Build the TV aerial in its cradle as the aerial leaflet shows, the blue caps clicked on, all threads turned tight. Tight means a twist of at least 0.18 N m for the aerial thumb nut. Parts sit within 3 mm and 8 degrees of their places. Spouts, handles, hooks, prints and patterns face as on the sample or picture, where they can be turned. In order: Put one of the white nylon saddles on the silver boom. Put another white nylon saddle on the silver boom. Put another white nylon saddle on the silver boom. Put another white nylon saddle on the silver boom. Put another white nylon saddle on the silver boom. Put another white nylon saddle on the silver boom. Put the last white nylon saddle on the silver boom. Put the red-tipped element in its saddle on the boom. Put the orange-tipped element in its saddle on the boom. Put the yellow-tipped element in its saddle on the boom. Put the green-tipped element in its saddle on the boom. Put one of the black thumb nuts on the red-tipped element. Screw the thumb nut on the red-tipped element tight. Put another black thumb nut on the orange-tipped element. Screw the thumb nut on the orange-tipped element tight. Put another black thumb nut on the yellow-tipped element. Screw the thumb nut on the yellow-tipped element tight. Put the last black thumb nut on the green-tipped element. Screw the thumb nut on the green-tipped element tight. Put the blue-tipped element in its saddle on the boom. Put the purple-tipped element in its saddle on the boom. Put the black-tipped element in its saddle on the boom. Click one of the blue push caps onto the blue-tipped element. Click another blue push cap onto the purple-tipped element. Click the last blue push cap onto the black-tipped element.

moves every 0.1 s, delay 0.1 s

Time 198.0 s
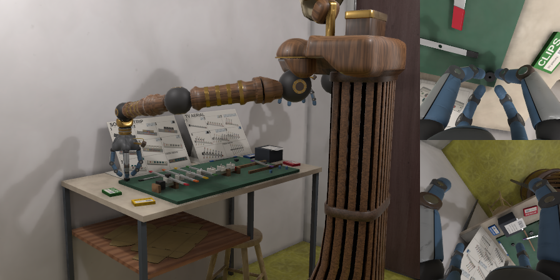C510 R626566939500600500446500416196t500390679i609500679m500609679r391500679e709480877 L402632768500600500522500402036t500528679i528500679m500472679r472500679e470542690

L501508499t500497500i498500500m500503500r503500500
L501505499t500491500i492500500m500508500r508500500
L500502499t500488500i489500500m500512500r512500500
Lt500494500i489500500m500507500r508500500
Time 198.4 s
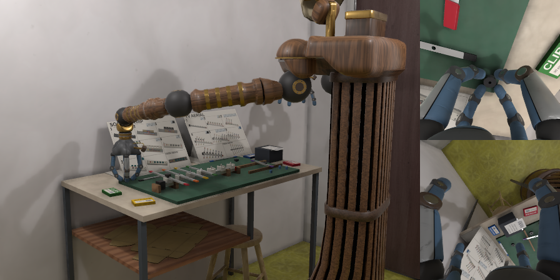C510 R626566939500600500446500416196t500390679i609500679m500609679r391500679e709480877 L403637768500600500523500403030t500524679i526500679m500475679r475500679e471545691

Lt500497498i498500499m500503498r502500498
Lt500493495i492500494m500510494r509500494
Lt500488493i486500490m500517490r515500490
Lt500486493i482500490m500520489r518500490
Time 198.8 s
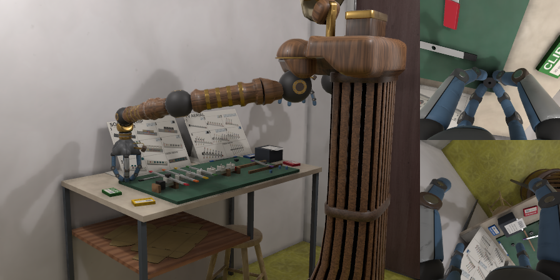C510 R626566939500600500446500416196t500390679i609500679m500609679r391500679e709480877 L402637768500600500523500403024t500521680i522500679m500478680r478500679e471545691

Lt500487493
L501499498i483498491r517501491
L501499497m498519489
Lr516502491
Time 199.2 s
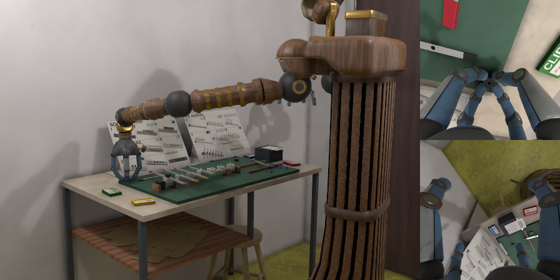C510 R626566939500600500446500416196t500390679i609500679m500609679r391500679e709480877 L402637768500600500523500403022t500519679i521501679m501478679r480499678e471545691

hold
hold
L501490499
L501479499501499500500
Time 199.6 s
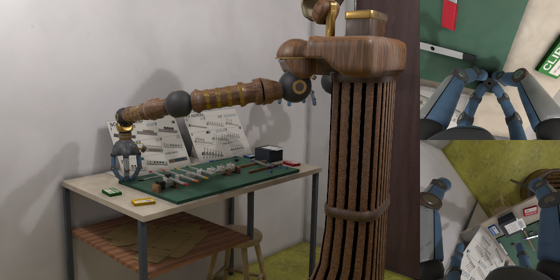C510 R626566939500600500446500416196t500390679i609500679m500609679r391500679e709480877 L402637767500600500523500403022t500519679i521501678m501479679r480499678e471545691

L505467497501494500500i482497491m497519490r516503492e497482495
L511460495500489500500
L521459491500487500500
L531465487500486500500
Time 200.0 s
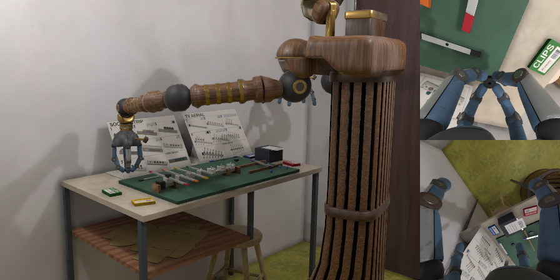C510 R626566939500600500446500416196t500390679i609500679m500609679r391500679e709480877 L404627767500600500529500404022t500519679i521501678m500478679r480499678e470538686

L539475483500486499500e504486467
L544483482500486499500e506488466
L547492481500486499500e507493467
L548497481500486498500e508497469
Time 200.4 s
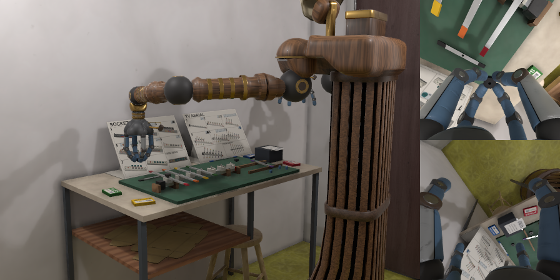C510 R626566939500600500446500416196t500390679i609500679m500609679r391500679e709479877 L421613761499600500550501414022t500519679i521500679m500478679r479500679e472530670

L548500481501486498500e509498469
L548501481501487498500
L549504481500487498500
L547506482500486499500i484497490m500519489r517502490e509502478
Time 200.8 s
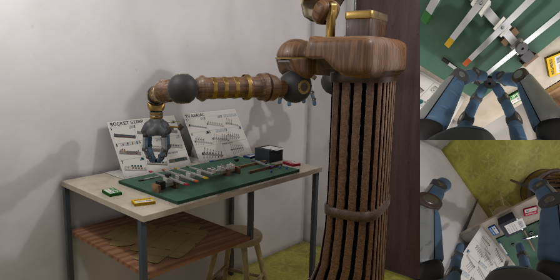C510 R626566939500600500446500416196t500390679i609500679m500609679r391500679e709480877 L442612753499600501567501426022t500519679i521500679m499478679r479500679e477529655

L542508484500487499500
L536509486500489498500
L527509489500492498500
L517507492500495499500
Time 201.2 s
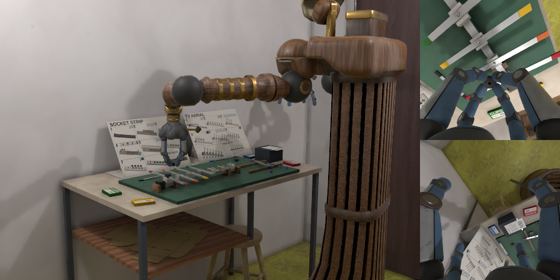C510 R627566939500600500446500416196t500390679i609500679m500609679r391500679e709480877 L460615747499600500580501440022t500519679i521500678m500478679r480500678e481530645

L509504496
hold
hold
hold
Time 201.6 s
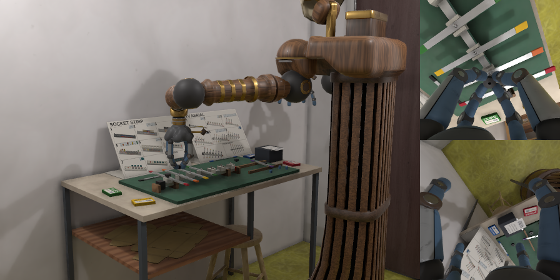C510 R626566939500600500446500416196t500390679i609500679m500609679r391500679e709480877 L465617745500600500583501444022t500519679i521500678m500478679r480500678e482532643

L501501499
L501503498
L500505498
L500505499
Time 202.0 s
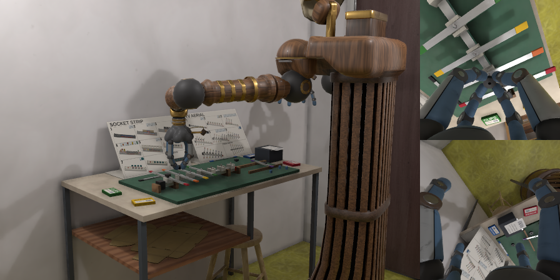C510 R626566939500600500446500416196t500390679i609500679m500609679r391500679e709480877 L465618745500600500583500444022t500519679i521500678m500478679r480500678e482532643

L501505499
L501505499
L500505499i483497491r516501491e499501502
L500505499e499501502
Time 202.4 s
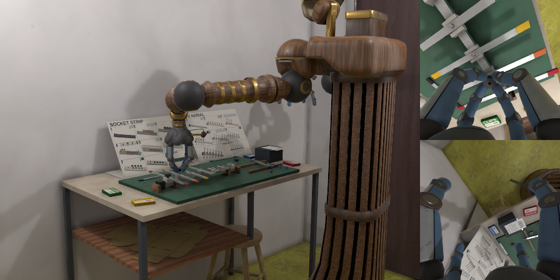C510 R626566939500600500446500416196t500390679i609500679m500609679r391500679e709480877 L465620745500600500583500444022t500519679i521500678m500478679r480500678e482534643

L501505499e499501502
L501505499e499504503
L500504498e500504501
hold
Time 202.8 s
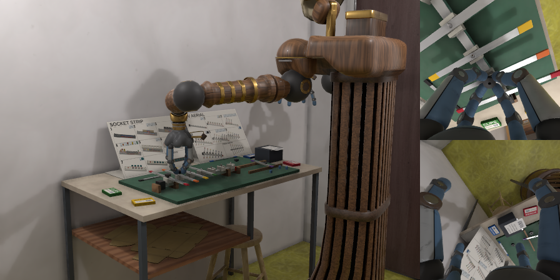C510 R626566939500600500446500416196t500390679i609500679m500609679r391500679e709480877 L465623745500600500583500444022t500519679i521500678m500478679r480499678e482535644

L500500499
hold
hold
hold
hold
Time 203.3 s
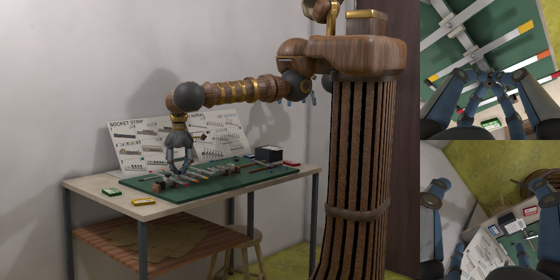C510 R626566939500600500446500416196t500390679i609500679m500609679r391500679e709480877 L465623745500600500583500444022t500519679i521500678m500478679r480499678e482535644

hold
L500500498500519500500t500487493i482497490m498521488r517502491
L500500498500539500500t500486492i481497489m498523487r518502490
L500500499500546500500e498492502
L500500499500547500500
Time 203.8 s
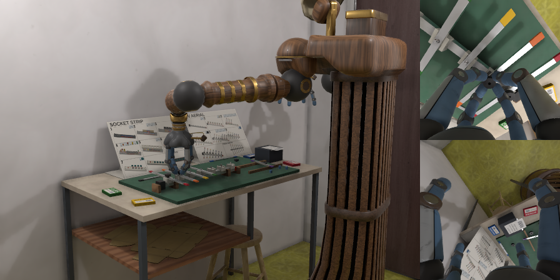C510 R626566939500600500446500416196t500390679i609500679m500609679r391500679e709480877 L465623745500600500556500417021t500519679i521500678m500478679r480500678e482534644

L500500499500547500500e498492503
L500500499500546500500
L501500499500546500500
L501500499500547500500e498494504
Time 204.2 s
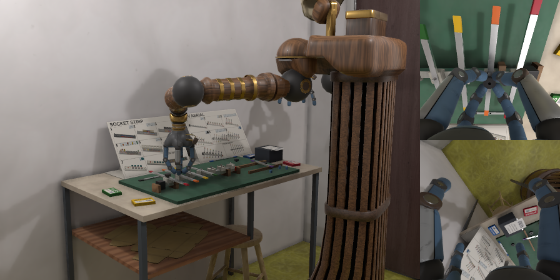C510 R626566939500600500446500416196t500390679i609500679m500609679r391500679e709480877 L465623745500600500488500401021t500519679i521500678m499478679r480500678e482530645

L501500499500547500500
L501500499500546500500m500522487r519501490e499495502
L501500499501546500500
L501500499500547500500e498494504
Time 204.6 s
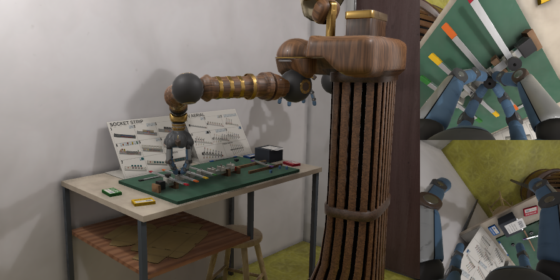C510 R626566939500600500446500416196t500390679i609500679m500609679r391500679e709480877 L465623745500600500426500433022t500519679i521500678m499478679r479500678e481528645

L501500499500547500500
L501500499500546500500
L501499499500546500500e499495502
L501500499500546500500
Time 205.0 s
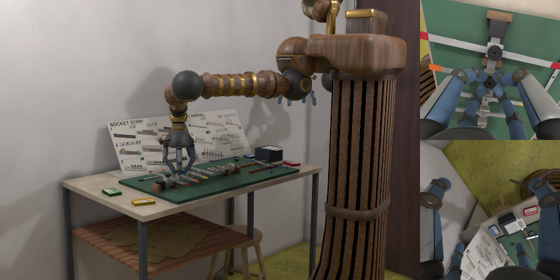C510 R626566939500600500446500416196t500390679i609500679m500609679r391500679e709479877 L465623745500600500400500498022t500520679i521500678m499479678r479500678e481526646

L501499499500546500500e499495502
L501500499500547500500
L501500498500547500500t500490495i487499494m501516492r514500493e499495503
L501499498500546500500t500497498i496500498m500505498r504500498
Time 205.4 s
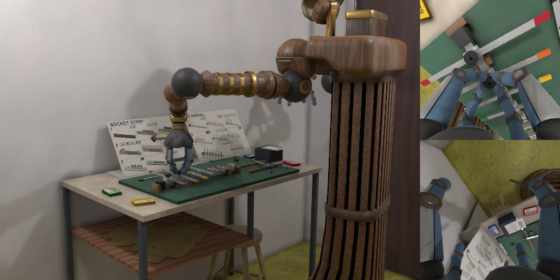C510 R626566939500600500446500416196t500390679i609500679m500609679r391500679e709480877 L465623746500600500423500564022t500520679i521500678m500479678r479500678e481523647

L501499498500543500500t500501500i501500500m500499500r499500500
L500499498500527500500t500501500m499499500r499500500e499498502
Lt500501499i501499499m500498499r498500499
L500500498500501500500t500502499i502499499m500498499r498499499
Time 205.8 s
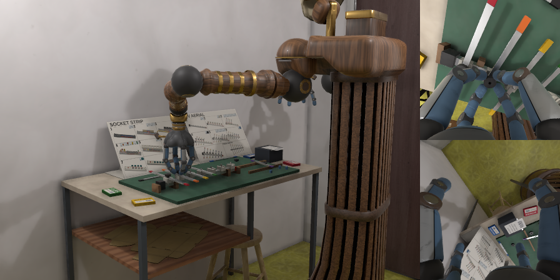C510 R626566939500600500446500416196t500390679i609500679m500609679r391500679e709480877 L465623746500600500464500593026t500522679i523500678m499477679r477501679e481522647

Lt500507500i507500500m500494500r494499500
Lt500507500
L500499499500497500500t500504500i504500501m501497500
L500499499500482500500i501500501m501499500r499500500
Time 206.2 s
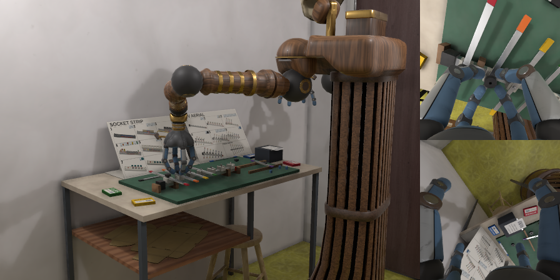C510 R626566939500600500446500416196t500390679i609500679m500609679r391500679e709480877 L465623745500600500463500593038t500529679i528500678m499472679r472500679e481522647

L501498500500464500500e499502502
L501498499500455500500
L501498499500454500500e500503499
L500499499501454500500
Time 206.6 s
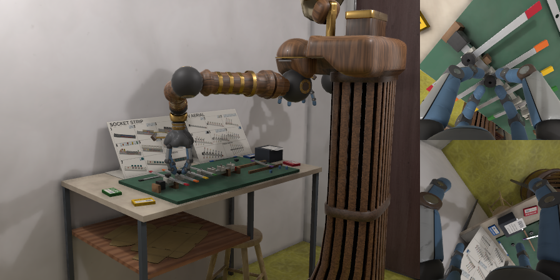C510 R626566939500600500446500416196t500390679i609500679m500609679r391500679e709480877 L465623746500600500426500567038t500529679i529500679m500472678r471500679e481522647

L500498499500454500500e500505499
L500498499500454500500
L500499499500454500500e499503502
L501500499500454500500
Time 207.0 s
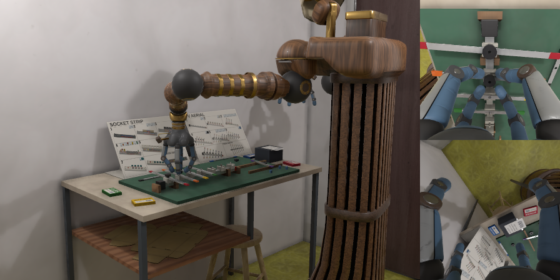C510 R626566939500600500446500416196t500390679i609500679m500609679r391500679e709480877 L465622746500600500400500494038t500529679i529500679m500472678r471500679e481525646

L501500499500454500500e499503502
L501501499500453500500
L500500499500453500500
L500500498500454500500e500507500
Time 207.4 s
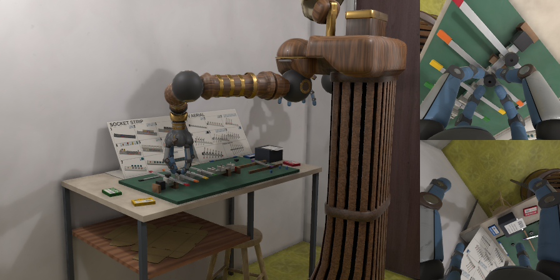C510 R626566939500600500446500416196t500390679i609500679m500609679r391500679e709480877 L465622746500600500423500437038t500529679i529500679m500472678r471500679e481526645

L500499498500454500500
L501499499500454500500e499504501
L501499499500454500500
L500499499500454500500e499504501
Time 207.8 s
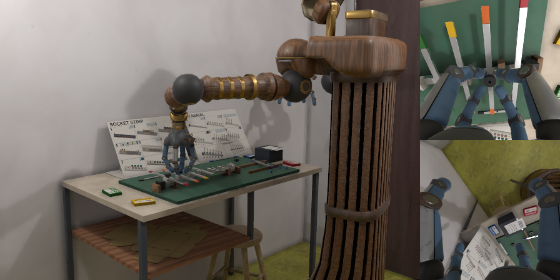C510 R626566939500600500446500416196t500390679i609500679m500609679r391500679e709480877 L465622746500600500483500401038t500529679i529500679m500472678r471500679e481528645

L500500499500454500500
L500500499500454500500
L500500499500454500500e500508500
L501500499501454500500
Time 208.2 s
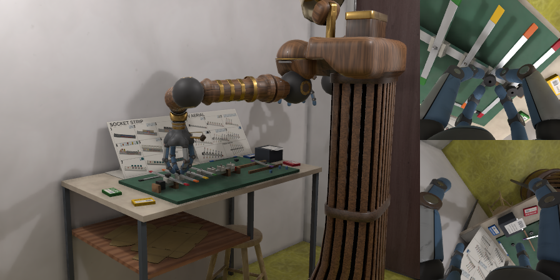C510 R626566939500600500446500416196t500390679i609500679m500609679r391500679e709480877 L465622746500600500559500419038t500529679i529500679m500472678r471500679e482531645

L501500499501454500500e501507499
L501500498500454500500
L500499499500454500500e500506500
L500500499500454500500
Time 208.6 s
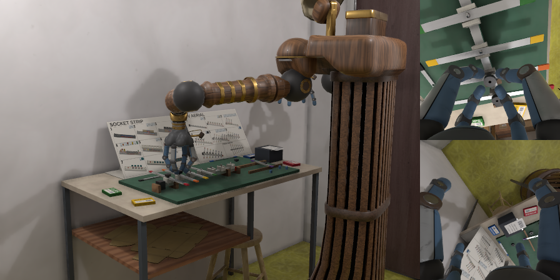C510 R626566939500600500446500416196t500390679i609500679m500609679r391500679e709480877 L465622746500600500597500477038t500529679i529500679m500472678r471500679e482534644

L500499499500454500500e500508501
L500499499500453500500
L501500499500453500500e501510499
L501501499500454500500
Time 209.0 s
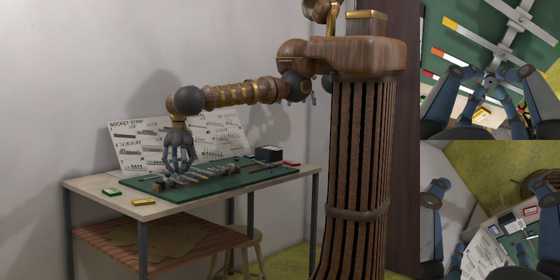C510 R626566939500600500446500416196t500390679i609500679m500609679r391500679e709480877 L465622746500600500588500547038t500529679i529500679m500472678r471500679e483538644

L501501498500454500500t500497500i497500500m500502500r503500500e501509500
L501501499500454500500t500492500i492500500m500508500r508500500
L500500499500455501500t500488500i488500500m500511500r512500500e501510501
L500500499500482501500t500489500i489500500m500512500r511500500
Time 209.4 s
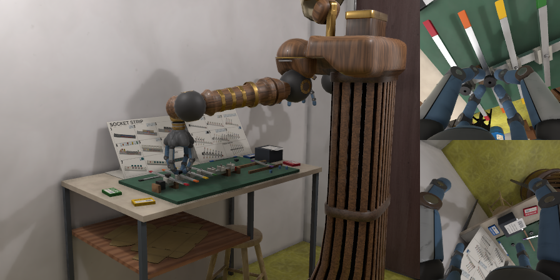C510 R626566939500600500446500416196t500390679i609500679m500609679r391500679e709480877 L465623746500600500537500593029t500524679i524500679m500475679r476500679e483543643

L500500499501521500500t500498498i495500497m500504497r505500497
L500501498500542500500t500493494i489500492m500511492r512500491e498491501
L500502498500548500500t500488491i482501487m500518487r519500487
L500500499500548500500t500487492i481500488m499518489r520500488e497489503
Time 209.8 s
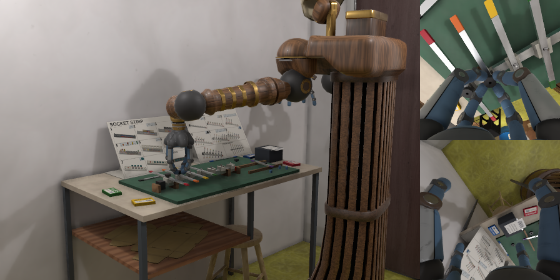C510 R626566939500600500446500416196t500390679i609500679m500609679r391500679e709480877 L465623746500600500563500577022t500521678i520500678m500479678r479500678e483542643

L500498499500547500500i482500490r519500490
L501498499500547500500m499517491e498491502
L501498499500547500500e498489501
L500499499500547500500
